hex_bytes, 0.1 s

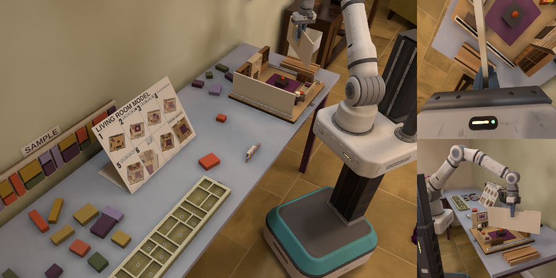R 489 881 1753, 0 100 0, -99 0 -16, 8. Base. Camera 1102, 1 68 73, 100 -1 0

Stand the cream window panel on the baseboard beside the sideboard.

80680C81D8017FF6E4FFF800800800
